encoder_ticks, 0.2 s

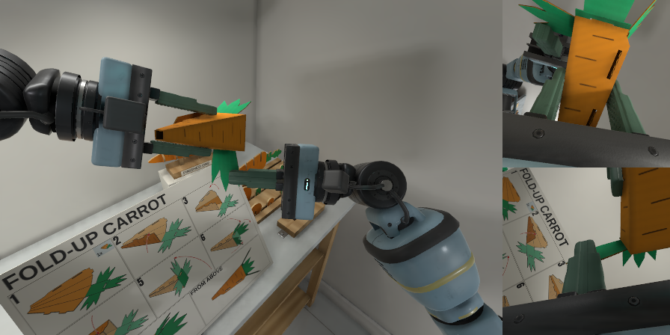R joints 65 17 -31 107 -83 55 -102, 491 37 1111, 6 100 -1, 44 -2 90, 0. L joints 112 55 -65 122 -82 42 118, 479 78 1199, 38 -85 -37, 51 -14 85, 44. Torso joints 427. Base. Camera 191 4 1351, 81 3 -59, 4 -100 0
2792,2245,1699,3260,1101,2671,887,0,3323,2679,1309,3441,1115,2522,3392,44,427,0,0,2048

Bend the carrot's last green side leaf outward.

2811,2232,1710,3183,1138,2695,825,0,3322,2679,1309,3440,1117,2522,3391,35,427,0,0,2048
